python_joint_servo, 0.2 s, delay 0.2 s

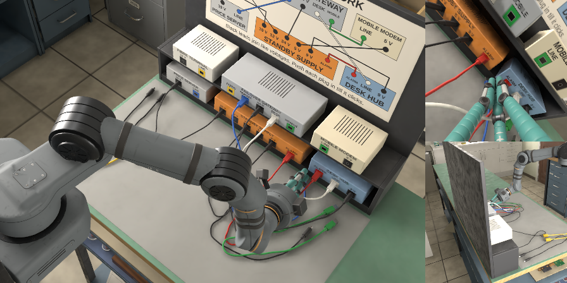R joints 5 56 95 75 87 79 -103, 664 -299 48, 94 10 -34, 34 4 94, 5. Torso joints 907. Base. Camera -140 -593 1257, 48 36 -80, 64 -77 4
arm.servo_j([0.088, 0.983, 1.662, 1.310, 1.515, 1.375, -1.793])
arm.gripper.move(0.005)
torso.move(0.907)
base.move(0.000, 0.000, 0.000)

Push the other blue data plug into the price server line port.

arm.servo_j([0.113, 0.928, 1.720, 1.223, 1.540, 1.357, -1.760])
arm.gripper.move(0.007)
